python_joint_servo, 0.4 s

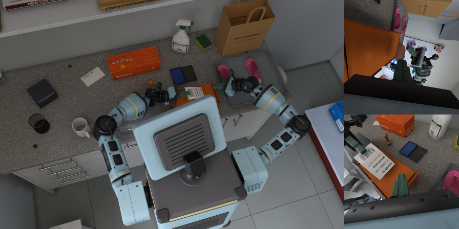R joints 86 74 -80 105 -72 44 -30, 507 -317 161, 47 58 -67, 77 -64 -1, 0. L joints 102 13 -112 79 14 23 -15, 498 -149 172, 2 -96 -28, 1 -28 96, 0. Torso joints 507. Base. Camera -191 194 1638, 37 -14 -92, -27 -96 4
right.servo_j([1.505, 1.300, -1.396, 1.830, -1.256, 0.762, -0.527])
right.gripper.move(0.000)
left.servo_j([1.778, 0.226, -1.954, 1.385, 0.238, 0.400, -0.270])
left.gripper.move(0.000)
torso.move(0.507)
base.move(0.000, 0.000, 0.000)

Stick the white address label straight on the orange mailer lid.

right.servo_j([1.477, 1.229, -1.440, 1.923, -1.463, 0.667, -0.306])
left.servo_j([1.774, 0.185, -2.006, 1.351, 0.218, 0.387, -0.248])
left.gripper.move(0.001)
